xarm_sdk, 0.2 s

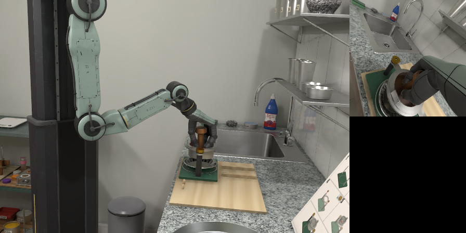R 194 443 1031, 1 4 -100, 21 98 4, 16, tips 17 35 148, 28 69 148, 5 72 149, -16 67 146. Base. Camera 1224 -584 1466, -74 63 -22, 64 77 5
arm.set_servo_cartesian([193.7, 443.2, 1030.9, 177.6, 0.2, 167.9])
arm.set_gripper_position(119)
arm.move_thumb(16.6, 35.3, 148.2)
arm.move_index(27.6, 69.1, 148.4)
arm.move_middle(5.4, 71.8, 148.7)
arm.move_ring(-16.4, 67.2, 145.7)
base.move(0.0, 0.0, 0.0)

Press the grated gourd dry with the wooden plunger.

arm.set_servo_cartesian([195.4, 441.6, 1003.9, 179.4, 0.6, 167.9])
arm.set_gripper_position(11)
arm.move_thumb(21.4, 60.4, 141.2)
arm.move_index(26.7, 59.7, 145.8)
arm.move_middle(5.5, 67.0, 147.7)
arm.move_ring(-16.4, 67.1, 145.7)
base.move(0.1, 0.0, 0.0)
